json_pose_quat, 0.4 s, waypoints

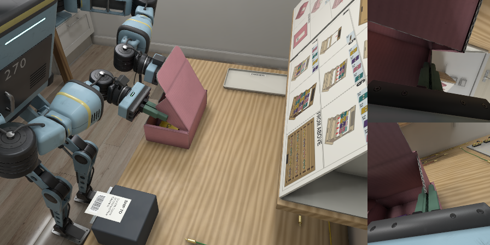R 601 -42 108, 95 -4 -29, -5 -100 -5, 2. L 597 143 111, 95 11 -29, -13 99 -6, 2. Base. Camera 879 -624 682, -26 68 -69, 95 32 -3
{"right": {"position": [0.601, -0.042, 0.108], "rotation": [0.004, -0.804, 0.037, -0.594], "gripper": 0.002}, "left": {"position": [0.597, 0.143, 0.111], "rotation": [0.596, -0.072, 0.800, 0.015], "gripper": 0.002}, "base": [0.000, 0.000, 0.000]}

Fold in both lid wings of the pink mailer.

{"right": {"position": [0.591, -0.047, 0.087], "rotation": [0.013, -0.723, -0.013, -0.691], "gripper": 0.000}, "left": {"position": [0.587, 0.148, 0.091], "rotation": [0.696, -0.018, 0.718, 0.008], "gripper": 0.001}}
